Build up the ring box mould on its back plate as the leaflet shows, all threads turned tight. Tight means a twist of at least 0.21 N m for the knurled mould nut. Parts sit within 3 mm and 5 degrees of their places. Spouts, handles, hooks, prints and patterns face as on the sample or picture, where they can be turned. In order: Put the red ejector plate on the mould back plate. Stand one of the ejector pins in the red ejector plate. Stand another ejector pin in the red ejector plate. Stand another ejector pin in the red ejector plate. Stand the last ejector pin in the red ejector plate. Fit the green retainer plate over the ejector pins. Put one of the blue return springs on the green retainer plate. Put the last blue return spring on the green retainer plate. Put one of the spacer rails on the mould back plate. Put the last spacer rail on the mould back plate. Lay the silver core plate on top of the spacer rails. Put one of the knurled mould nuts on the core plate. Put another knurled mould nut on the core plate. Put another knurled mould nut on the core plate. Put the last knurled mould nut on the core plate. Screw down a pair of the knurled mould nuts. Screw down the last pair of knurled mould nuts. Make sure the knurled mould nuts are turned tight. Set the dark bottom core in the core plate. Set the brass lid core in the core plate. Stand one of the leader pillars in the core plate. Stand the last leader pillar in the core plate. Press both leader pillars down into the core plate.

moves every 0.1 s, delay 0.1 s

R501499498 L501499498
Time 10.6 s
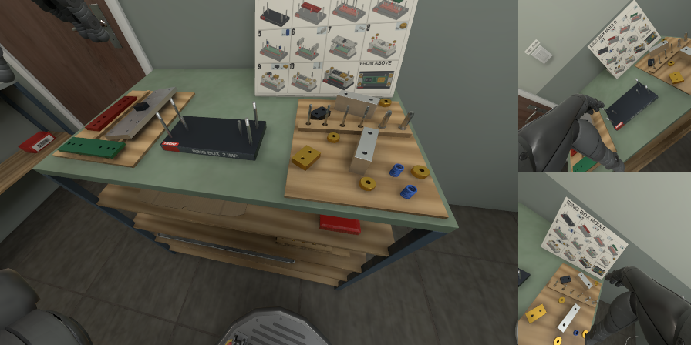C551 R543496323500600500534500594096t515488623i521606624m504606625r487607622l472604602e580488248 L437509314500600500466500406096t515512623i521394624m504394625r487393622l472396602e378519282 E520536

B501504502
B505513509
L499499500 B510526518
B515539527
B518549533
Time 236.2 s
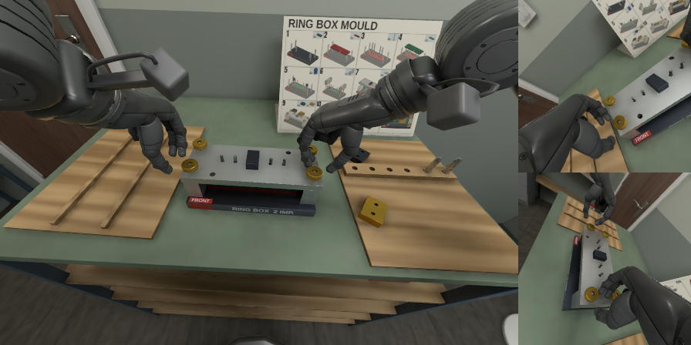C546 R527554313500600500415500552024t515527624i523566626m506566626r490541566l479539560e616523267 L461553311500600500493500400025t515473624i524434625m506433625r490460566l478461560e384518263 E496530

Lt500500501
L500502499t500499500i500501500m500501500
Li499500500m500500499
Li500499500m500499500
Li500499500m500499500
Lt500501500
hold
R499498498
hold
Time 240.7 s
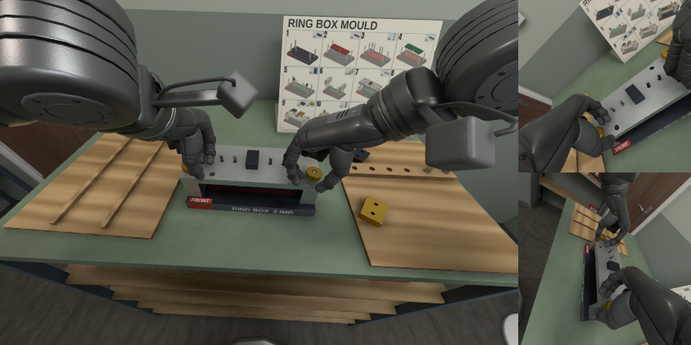C546 R522554302500600501415500552023t516528624i523566625m506566626r490541566l479539560e616520266 L473554312500600500494500400023t515473624i524435625m506434625r490460566l478461560e393514270 E496530

R518500527e502505499 L467500503m500499500
R517500528t499499500m499493498 L468499500t497499500
R506500523i499496499m499493497 L477499493t494494499
R492501514i499492499m500498499 L493500484t498497500
R483499496i500497500m500501500 L511499484
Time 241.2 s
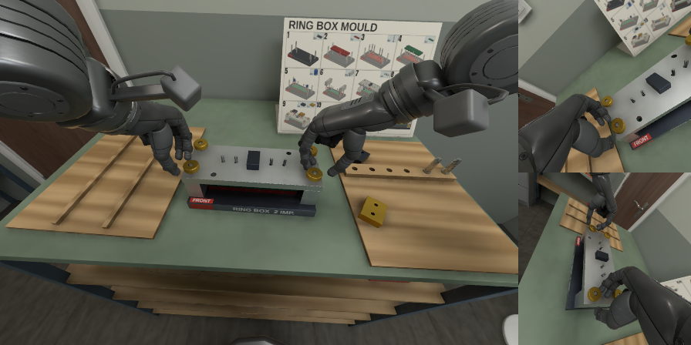C546 R526555314500600500415500552023t515527624i523566625m506565624r490541566l479539560e616522268 L461555311500600500494500400024t514472624i524434625m506434625r490460566l478461560e384519263 E496530

R482498481i500499500m500501501 L524498490t501500500
R483498472i500501500 L534498495e526486519
R485499470t506503500 L536499496i501508499e527487519
R495499474t509509500 L525499503i500508498e521493515
R508499484 L508500512i500502500m500508499e510501509
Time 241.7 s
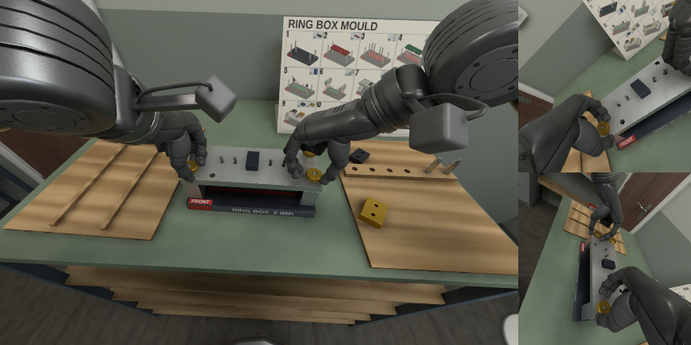C546 R519555304500600500415500552026t514525625i524566625m506566625r490541566l479539560e614519268 L473555309500600500494500400025t515472624i524433626m506430626r490460566l478461560e393513269 E496530

R516499503t501502500 L489499514m500502500
R517499518t499500500e506506495 L476500508i500498500
R518499527t499499500 L467499503i500499500
R517500528m499493498 L467500500t497499500
R506501523m500493498 L478500493t494495499
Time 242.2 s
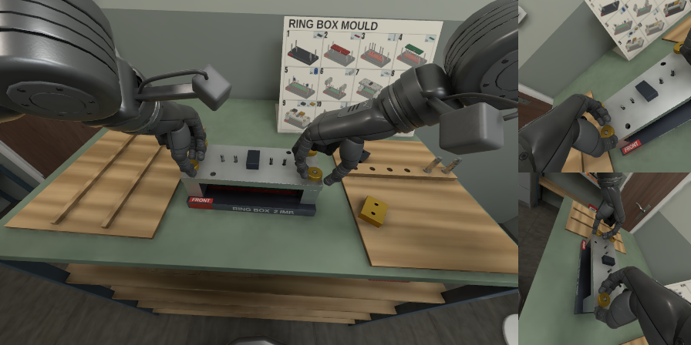C546 R526554309499600500415500552028t515528625i525573626m506569626r490541566l479539560e618522266 L465555314500600500494500400028t518477625i524434625m506434625r490460566l478461560e386518265 E496530

R492500514i499492499m500498499 L494499484t498497499
R484499496i500497500m500501500 L511498484t500499500
R482498481i500499500m500501500 L524498491
R483499472i500501500 L534499495e525487519
R485499470 L535499496i500508499e528487519
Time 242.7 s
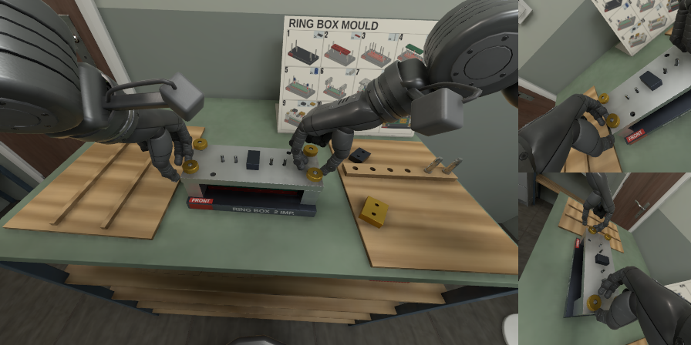C546 R522555309501600500415500552029t508522625i524565625m506566625r490541566l479539560e615520268 L466555309500600500494500400027t515472624i524427627m506433626r490460566l478461560e389515266 E496530

R495499474t509509499 L524499503i499506499e520494515
R508498484 L508500512i500501500m500508498e509501509
R516499502t501501500 L489500514m500502499
R517499518t499499500 L476500508
R518500528 L467500503m500499500
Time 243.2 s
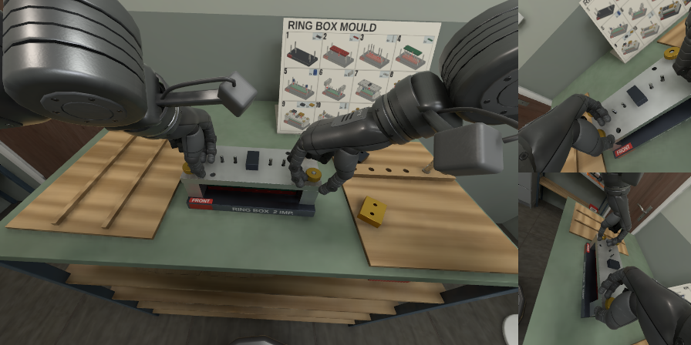C546 R523555303499600500415499552025t516528624i524566625m507570626r490541566l479539560e617522266 L471555314500600500494500400023t515473625i524434626m506435625r490460566l478461560e391516269 E496530

R517501529m499493499 L468500500
R506501523m499493498e494498506 L478499493t495495499
R492500513i498493499m500498500 L493499484t498497499
R483498495m500501500 L511498484t500499500
R482498481i500499500m500501500 L524498490e517488512
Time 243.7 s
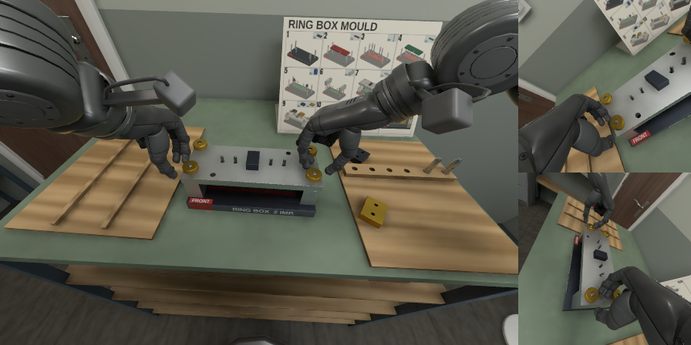C546 R525555314500600500415500552023t515527624i524566625m506565625r490541566l479539560e615521268 L461555310500600500494500400024t515472624i524433626m506434625r490460566l478461560e384518263 E496530

R483499473 L534499495e526485518
R485499470t506503500i500501500 L535499496i500508498
R495499474t509509500 L524499503i499507498
R508498484t505507499 L508499512i500501499m500508498
R517499502t501502500 L489500514m500503500
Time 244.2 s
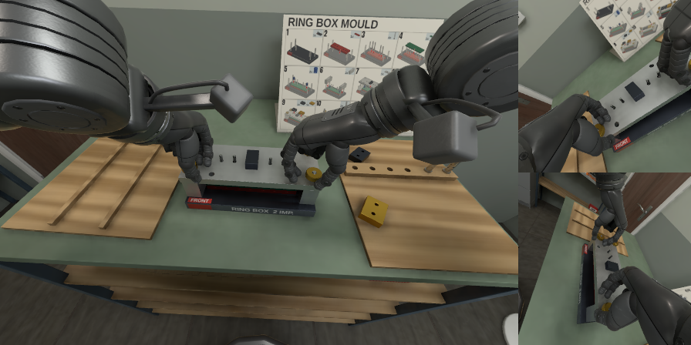C546 R520555302500600500415500552024t516527624i523566625m506566625r490541566l479539560e615519266 L473555310500600500494500400023t515472625i523435625m506433625r490460566l478461560e394513270 E496530

R518499518t499500500 L476500508i500499501m500501500
R518500528e503506499 L468500503i500499501m500499500
R517501528m499492498 L468500500
R505500523i499495499m500493498 L478499493t494495498
R492501514i499492499m500498500 L493499484t498497499
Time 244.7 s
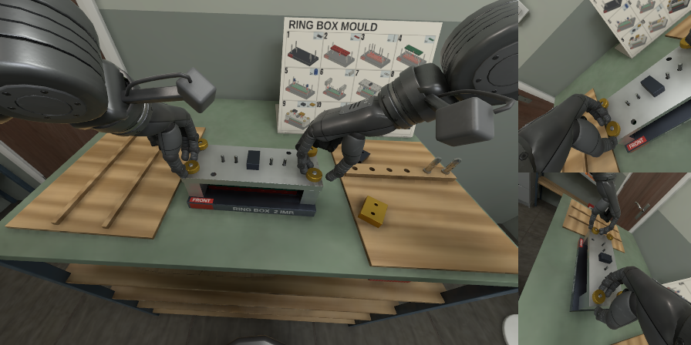C546 R528555312500600500415500552025t515528624i524570626m506566625r490541566l479539560e617523266 L462556314501600500494500400025t516474625i524434626m506434625r490460566l478461560e385519264 E496530

R483499497i500497499m500500501 L511498484
R482499481i501500500m500501501 L524498490t501500500
R483498472i500501500m500501500 L534499495e525487519
R486499469e496490499 L535499496i500509498e527487518
R495498473t510508500 L524499503i500507498m501505499
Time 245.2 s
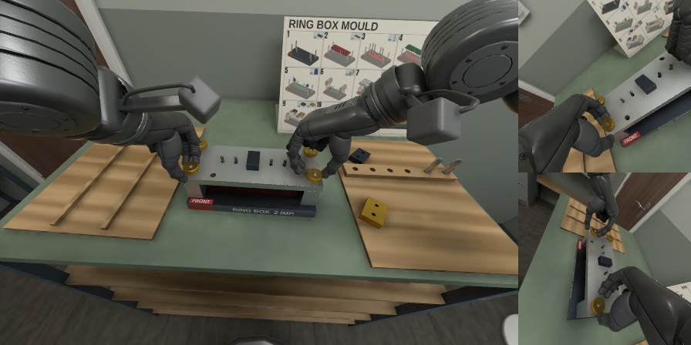C546 R520555307500600500415500552031t509520625i524566625m506566625r490541566l479539560e614519268 L469555309500600500494500400028t515472624i524431626m506427627r490460566l478461560e392514268 E496530

R507498482t506507499 L510499512i500501499m501508498
R509500492t501502500 L501500513i500499500m500503499
Rt499500500 L500500507m500501500
Li500499501m500499501
hold
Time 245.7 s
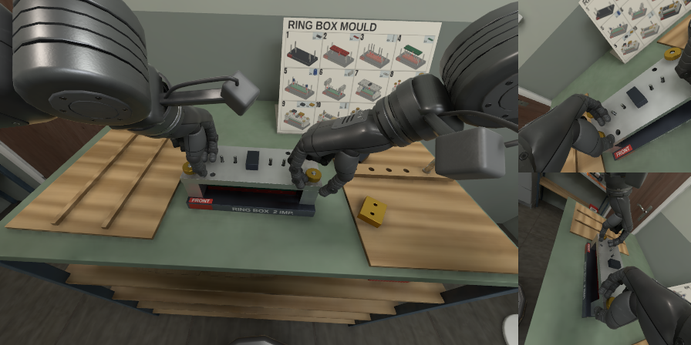C546 R522556301500600500415500552023t515528624i524566625m506566625r490541566l479539560e616520265 L474556313500600499494499400023t515472624i524434625m506434625r490460566l478461560e395514271 E496530

hold
hold
R507499510 L487499500
R513499521 L474500501
R517499528 L466500501
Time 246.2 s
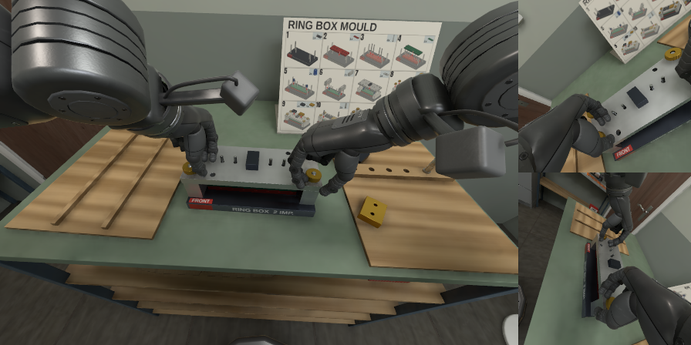C546 R523555303500600500415500552025t515528624i524566625m507571626r490541566l479539560e617521266 L471555314500600500494500400024t516472624i524433626m507434626r490460566l478460560e391516269 E496530

R517500528m499492498 L468500500t496499500
R506500523m499493498 L478499493t494495500
R493500514i499493499m500498500 L493499484t498497500e491499489
R483499495i500498500m500501500e490490508 L511498484t500499500e505491500
R482498480 L524499491
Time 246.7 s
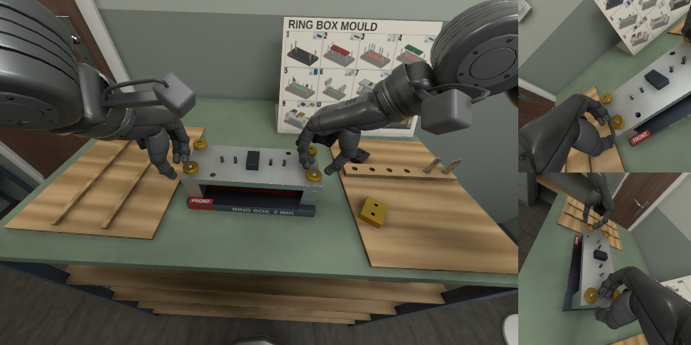C546 R525555314500600500415500552023t515528624i524566625m506565625r490541566l479539560e615521268 L461555310500600500494500400024t514472625i524433626m507434626r490460566l478461560e384517262 E496530

R483498472m500501500 L534499495
R485499470t506503500 L535499496i500509499
R495499475t509509499 L524499503i500508498m500505498
R508499484 L508500513t500501500i500502499m500508497
R517499503t501501500 L489500514i500499500m500503499
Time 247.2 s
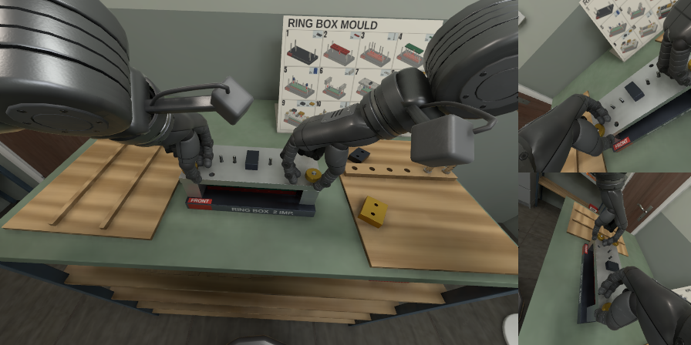C546 R520555302500600500415500552024t515527624i524566625m506566625r490541566l479539560e615519266 L473555310500600500494500400023t515472625i524436625m506433625r490460566l478460560e394514270 E496530

R518499518t499499500 L476500508m500501500
R517499527e503506499 L468499503m500499501
R516500528m499492498e501504501 L468500500
R506500523m499492498 L478499493t496494499m500499500
R493500514i498493498m500498499 L493499484
